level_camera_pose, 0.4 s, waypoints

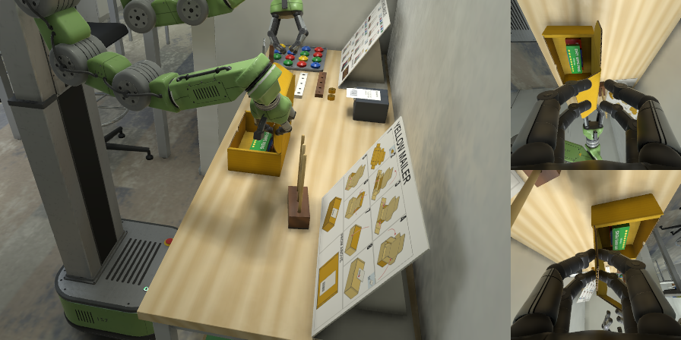R 66 551 981, 21 77 60, -93 -2 36, 0, tips 19 -5 146, 18 7 146, -18 7 146, -18 -5 145. L 100 444 1233, 5 88 -48, 98 -15 -17, 17, tips 19 19 145, 18 -14 145, -18 -14 145, -18 14 145. Base. Camera 1583, 1 58 82, 100 -2 0
R516638495521577560407498536000t500500500i500500500m500500500r500500500 L525611558505588452598485483017t500500500i500500500m500500500r500500500 B500500500

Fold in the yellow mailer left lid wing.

Rt500528482i500459469m500462471r500534476 L536620574486579440597499476026t500502501i500492502m500493502r500506502
